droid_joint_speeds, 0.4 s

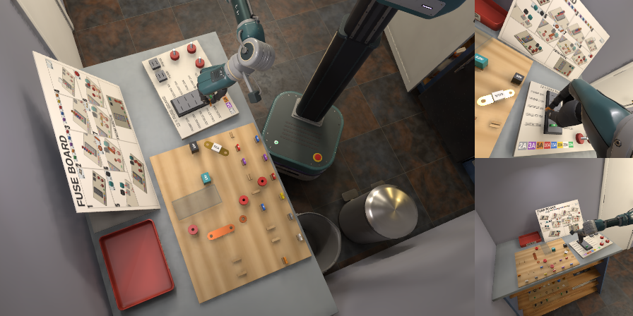R joints -11 57 -11 124 10 -93 93, 386 -381 101, 2 -5 -100, 49 -87 6, 0, tips 15 39 124, 16 54 126, 7 45 63, -10 43 56, -22 42 51. Torso joints 872. Base. Camera 839 -220 1045, -32 -3 -95, -33 94 8

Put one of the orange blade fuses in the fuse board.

[-0.92, 0.22, 0.60, -0.04, 0.02, 0.87, -0.20, 1.00, 0.000, 0.000, 0.000, 0.000, 0.000, 0.000, 0.000, 0.000, 0.000, 0.000, 0.000, 0.000, 0.000, 0.000, 0.000, -0.001, 0.000, 0.000, 0.000]
